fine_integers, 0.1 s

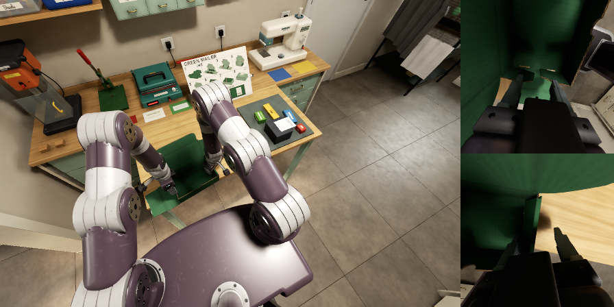R 439 -143 50, 21 -1 -98, 45 -88 11, 67. L 413 80 74, 0 0 -100, -99 -11 0, 57. Base. Camera 4 -30 869, 48 -23 -84, -43 -90 0
43875,-14310,5022,29715,7323,3163,6725,41347,7966,7397,-23379,20971,46,5652,0,0,0

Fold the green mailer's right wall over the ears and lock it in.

44454,-14266,6335,26970,10811,4277,7713,41176,8027,6785,-23394,21006,151,5711,0,-1,-3
